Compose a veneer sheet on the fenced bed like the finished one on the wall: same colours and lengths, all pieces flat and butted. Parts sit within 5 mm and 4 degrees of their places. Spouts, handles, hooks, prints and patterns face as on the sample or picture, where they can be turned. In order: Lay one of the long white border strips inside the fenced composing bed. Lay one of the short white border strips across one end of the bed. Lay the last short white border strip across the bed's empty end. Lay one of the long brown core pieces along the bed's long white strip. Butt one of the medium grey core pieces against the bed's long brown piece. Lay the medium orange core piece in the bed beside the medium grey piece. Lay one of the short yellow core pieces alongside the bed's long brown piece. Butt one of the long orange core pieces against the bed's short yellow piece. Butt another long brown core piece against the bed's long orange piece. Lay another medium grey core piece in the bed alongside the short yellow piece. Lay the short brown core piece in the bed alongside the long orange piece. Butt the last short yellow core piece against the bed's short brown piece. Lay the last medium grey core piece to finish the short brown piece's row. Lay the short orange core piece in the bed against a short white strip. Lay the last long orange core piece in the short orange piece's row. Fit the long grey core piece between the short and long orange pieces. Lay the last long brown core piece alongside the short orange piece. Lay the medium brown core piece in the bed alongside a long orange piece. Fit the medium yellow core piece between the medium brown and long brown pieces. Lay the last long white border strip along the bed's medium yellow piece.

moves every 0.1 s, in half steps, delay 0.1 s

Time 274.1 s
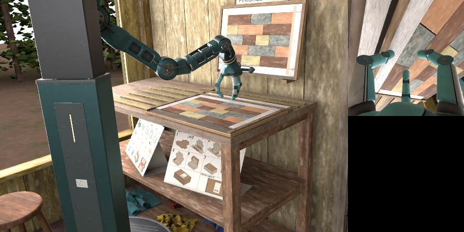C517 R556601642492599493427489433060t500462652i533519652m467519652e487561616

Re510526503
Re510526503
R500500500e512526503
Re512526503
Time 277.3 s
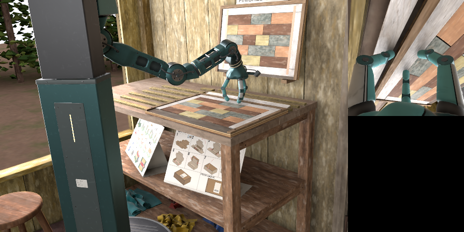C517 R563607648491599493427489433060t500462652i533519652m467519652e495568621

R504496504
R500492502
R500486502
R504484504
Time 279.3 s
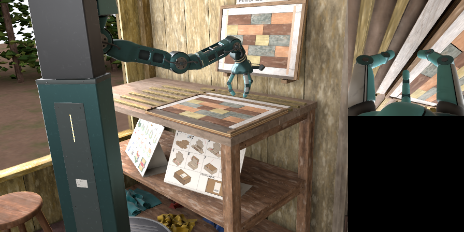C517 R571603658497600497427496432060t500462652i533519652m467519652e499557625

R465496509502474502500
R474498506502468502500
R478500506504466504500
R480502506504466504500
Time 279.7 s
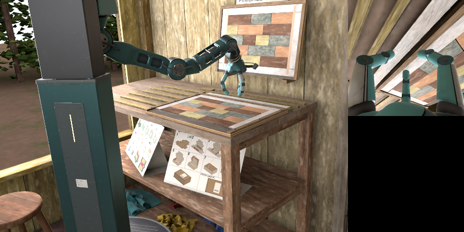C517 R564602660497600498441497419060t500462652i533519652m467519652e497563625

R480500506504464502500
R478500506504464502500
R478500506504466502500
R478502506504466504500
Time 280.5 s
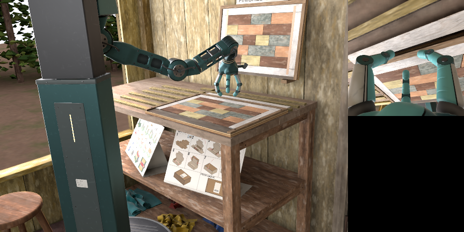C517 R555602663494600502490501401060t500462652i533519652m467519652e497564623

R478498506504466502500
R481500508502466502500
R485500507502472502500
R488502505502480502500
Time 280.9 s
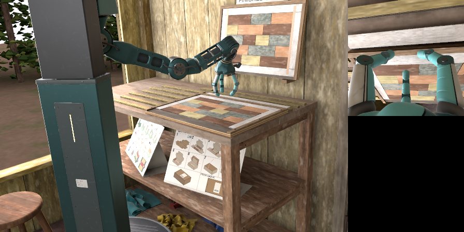C517 R551602664493600502515503401060t500462652i533519652m467519652e497562624

hold
R498500500
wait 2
Rt500476500i516509501m484509501
Rt500480501
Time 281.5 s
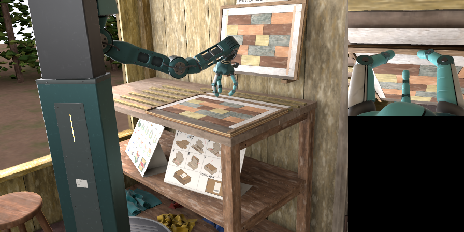C517 R550602664492600503521504402060t500462652i533519652m467519652e498561624

Rt500476499i516510501m483510501
Rt500482498i517510499m483510499
Rt500484498i517510497m483510497
Rt500489499i517510497m483510497
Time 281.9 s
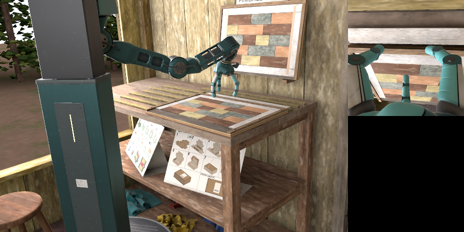C517 R550602664492600503520504402107t500434652i552530654m448530654e498561624

Rt500492499i514508496m486508496
Rt500493499i510506497m489506497
Rt500493499i508505498m492505498
Rt500494499m494504499
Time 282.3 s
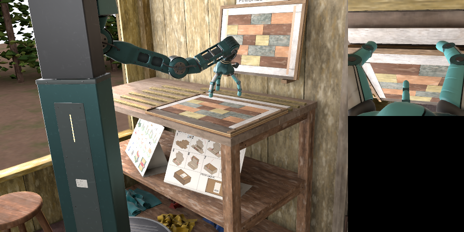C517 R550602664492600503520504402144t500421651i570540650m430540650e498561624

Rt500494499i505503499m495503499
Rt500493498i505503499m494503498
Rt500497501i502501501m497502500
Rt500490497i505503499m494503498
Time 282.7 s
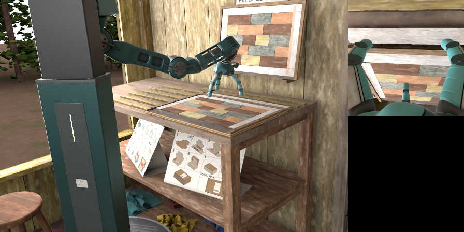C517 R550602664492600503520504402148t500413649i577545648m422545648e498561624

Rt500491496i506503498m495503498
Rt500492496i506503497m495503498
hold
hold
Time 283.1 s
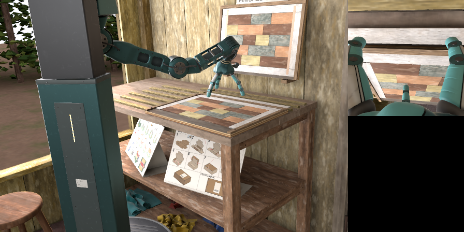C517 R550602664492600503520504402148t500403646i584548647m416549646e498561624

hold
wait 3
R498506500
R498512500
R500520500
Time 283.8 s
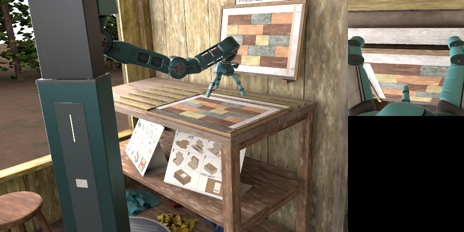C517 R550603664492600503520504402148t500401645i585549646m414550646e498562624

R500522498
R500520498
R500514500500498500500
hold
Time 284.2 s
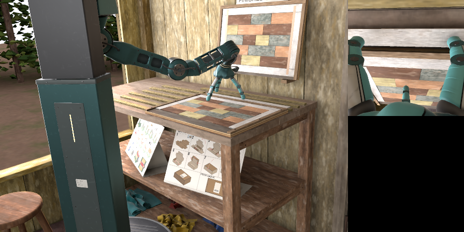C517 R550607664492600503521504402148t500401645i585549646m414550646e497563624

R502502502
R504502506
R509500509
R507500507
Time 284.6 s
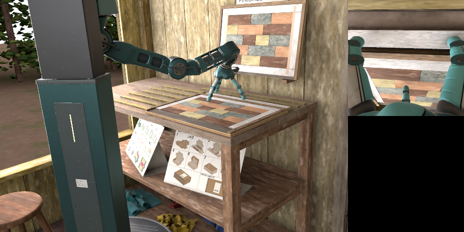C517 R550608665492600502521504402148t500401645i585549645m414550646e497562624

R504498506
R502488504
R500478502
R500474500
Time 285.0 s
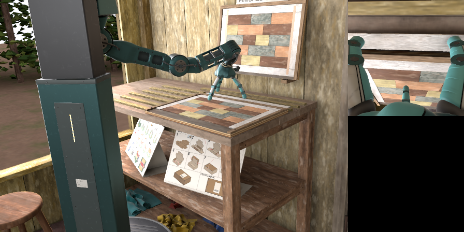C517 R551606666492600502521504402148t500401645i585549645m414550646e498559625

R500476498
hold
R500496500
hold
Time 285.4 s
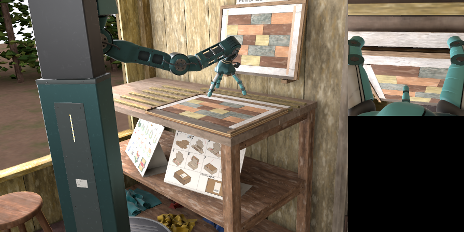C517 R551602666492600503521504402148t500401645i585549645m414550646e499558625

hold
Rt500501501i488493507m511494506
Rt500511506i486492507
Rt500508505i484491508m516491508
Rt500517508i483490506m517490507
Ri483490505m516491506
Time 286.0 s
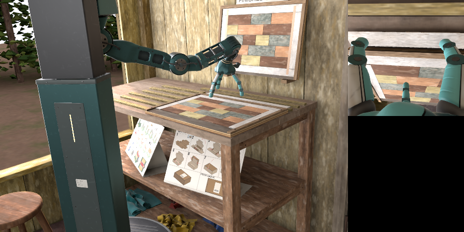C517 R551602666491600503521504402148t500409650i573542652m425543652e499558625

Rt500510504i486492503m512493503
Rt500507502i490494501m508495501
Rt500507502i492496500m506496500
Rt500507502i493496500m506496500
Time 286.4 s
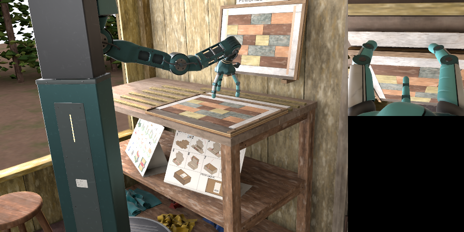C517 R551602666491600503521504402123t500422655i555532657m442534657e499558625

Rt500507501i494496499m506496500
Rt500506500i494497499m506497499
Rt500505500i495497499m505497499
R502498500t500496496i511506496m487507495
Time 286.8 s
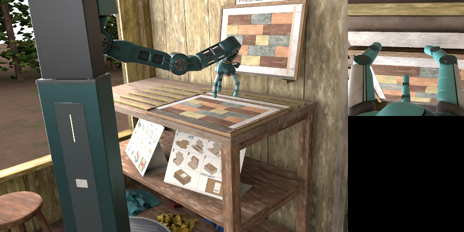C517 R551602666491600503521504402105t500431657i547527656m449529657e499558625

R512498497504502496500t500499496i507504497m490506496
R525498492507504489500t500505496i501501497m497502497
R541498489511506483500t500512498i492496499m507496499
R555494485512506479500t500516499i491495499m509495499
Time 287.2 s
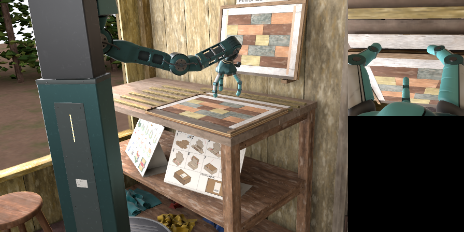C517 R554602665495600505520506402113t500433653i552530653m442533653e499558624

R561494483514506479500t500513500i491495500m510494500
R561496485514506479500t500507500i496497500m510494500
R561496485514508477500t500503500i496498500m509495500
R559496485514508477500t500503500m504498500
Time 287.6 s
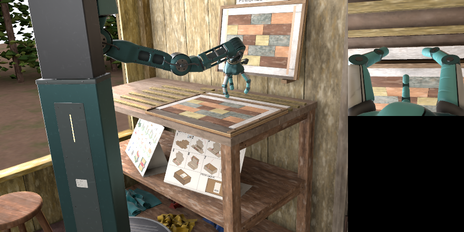C517 R567601662510598515517513402086t500449653i542524652m454527653e501558619

R547498486512506481500t500504500m503498500
R533498491509504485500t500502500i497498500m503498500
R518498497t500506499i491495499m509495499
R506500500t500502500i498499500m502499500
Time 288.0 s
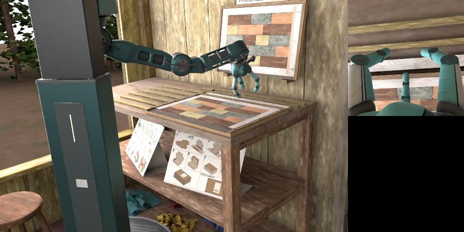C517 R577600660524594523515519403078t500452652i540523652m459524653e502558615

Ri503501500m499501500
hold
Rt500499500
hold
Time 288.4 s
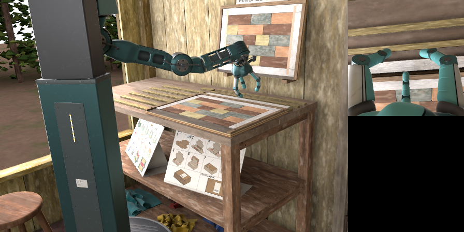C517 R578600660525594523515520403074t500454652i539522652m461522652e502557615

hold
R500510500
R500518500
R498518500
R500512502
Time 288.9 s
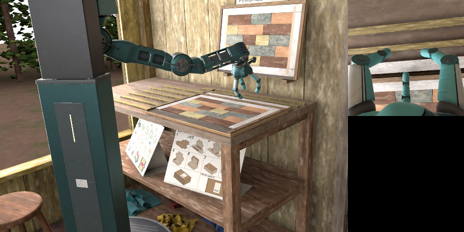C517 R578602660525594523515520403076t500454652i540523652m460523652e502557615

R502506504
R506502505
R509502509
R509500509
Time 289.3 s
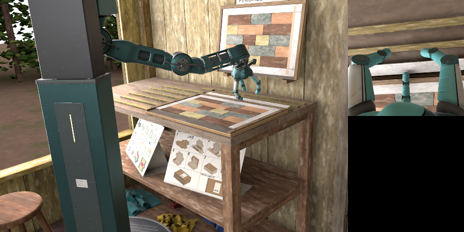C517 R579604661525594523515520403076t500454652i540523652m460523652e503556616

R506500505
hold
hold
R502504502
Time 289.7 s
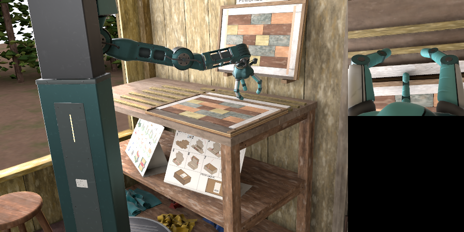C517 R580604662525594523515519403077t500454652i540523652m459524652e504552616

hold
hold
R498494498t500497500i503502500m498501501
R494488495500504500500t500492500i508504500m492505501
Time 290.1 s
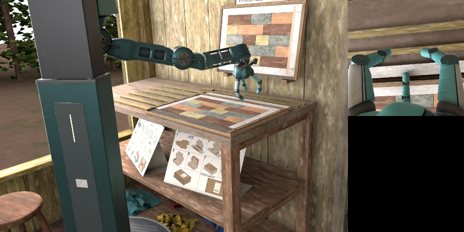C517 R580604662525594523515519403076t500454652i540523652m460523652e504551617

R487486489498512504500t500486500i512507500m487507500
R481490484495522510500t500483500i515508500m485509499
R474494480495530512500m489506499
R470500478493534515500m492505500
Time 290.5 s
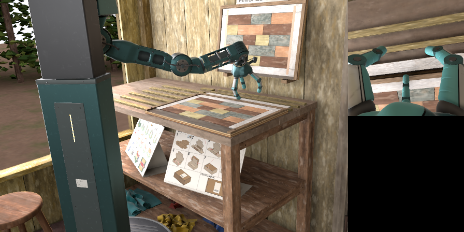C517 R578601660524595519506518402101t500440653i551529652m450529653e501559616

R472502478493536515500m497502500
R474500478493536515500
R472502478493536515500
R472502478493536515500
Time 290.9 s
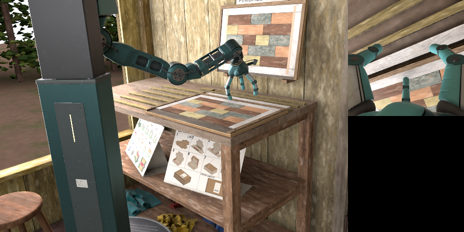C517 R572602655517598509479513403116t500434652i557533652m442533653e497567616

R472502478493534513500
R472502478493534515500
R474502478493536515500
R474502478493536515500
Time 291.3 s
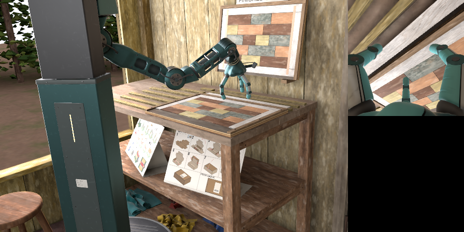C517 R565602650508600501454505411116t500434652i557533652m442533653e494572617

R472502478493534515500
R474500478493532515500
R480502482493528511500
R485500487495520508500
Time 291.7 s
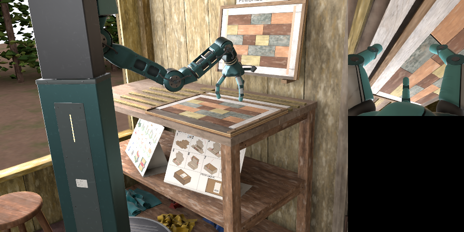C517 R560602645497600496433495426116t500434652i557533652m442533653e493574617

R492500495498510504500
hold
hold
R500500500
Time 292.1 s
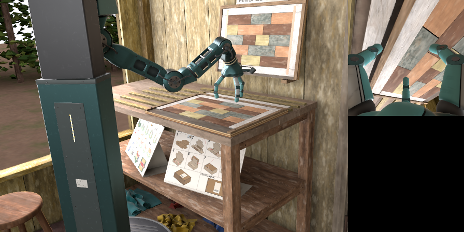C517 R558603643494600494426491433116t500434652i557533652m442533653e492574618

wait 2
R498510500
R498520500
R500520500
R502514500
R502508502
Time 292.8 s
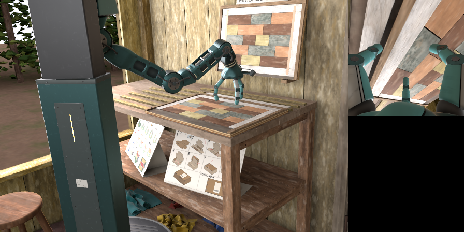C517 R557605643494600494426491433116t500434652i557533652m442533653e491576617

R504502504
R507498507
R509500507
R506500505
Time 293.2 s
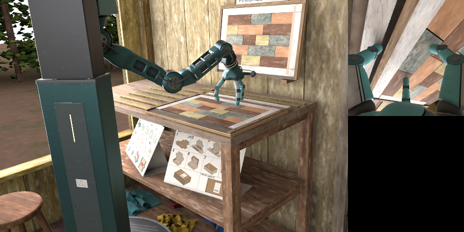C517 R558606644494600494427491433116t500434652i557533652m442533653e492575618

hold
hold
hold
R494500495498502502500
R487500491
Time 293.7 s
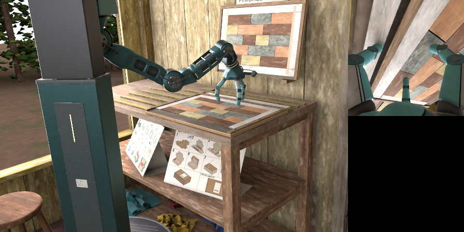C517 R559606644494600494427492433116t500434652i557533652m442533652e492574618

R489504491500500500500
hold
R500502500
hold
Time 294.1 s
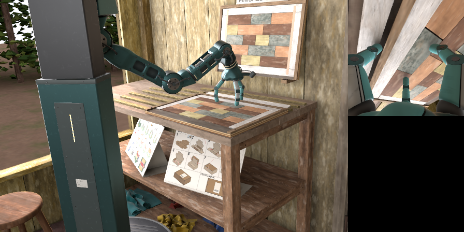C517 R557607643493600494426491433117t500433652i557533652m442533652e491576617

hold
hold
R502500502
R506500505
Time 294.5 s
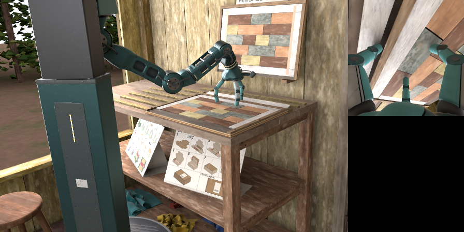C517 R557607643493600494426491433116t500434652i557533652m442533652e491576618

hold
hold
hold
R502496502t500505500i496498500m503498500
